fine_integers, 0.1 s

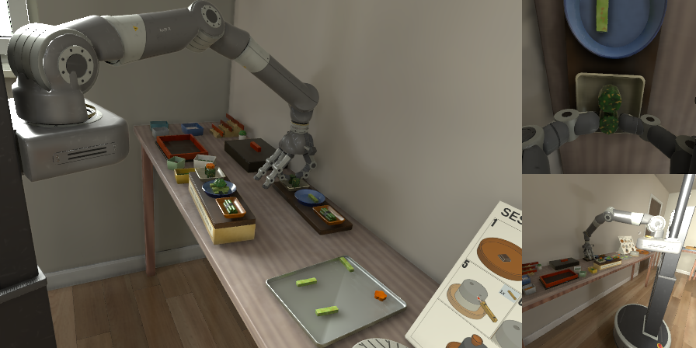R 764 -41 39, 0 0 -100, -93 37 0, 20, tips 0 -23 157, 30 113 166, 0 20 160, -30 118 163. Base. Camera -198 -781 580, 67 62 -40, 70 -70 9
76370,-4051,3914,17691,-25955,-31,2000,0,-2293,15735,3034,11283,16630,0,2036,15979,-3034,11782,16301,0,0,0

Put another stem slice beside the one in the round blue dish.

76351,-4046,3942,17693,-25955,-30,2030,0,-2444,15737,3034,11304,16551,0,2087,15980,-3034,11814,16317,-1,0,-1
